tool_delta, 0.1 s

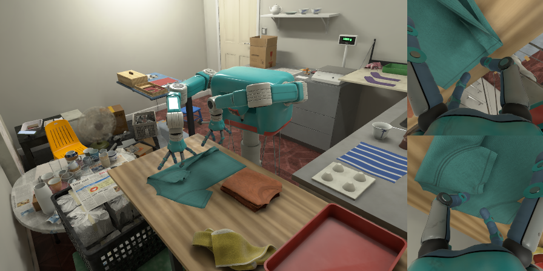R -163 657 997, -5 100 -4, 62 0 -79, 28, tips 0 -21 123, 96 0 108, 0 21 123, -96 0 108. L 24 667 1207, -3 100 3, -63 -4 78, 28, tips 0 21 123, 96 0 108, 0 -21 123, -96 0 109. Base. Camera 760, -3 46 89, 100 7 0

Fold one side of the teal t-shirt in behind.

R500500500500500500499t500500500i500500500m500500500r501500501 L502518506505500500501t500500500i500500501m500499500r500500500 B500500500
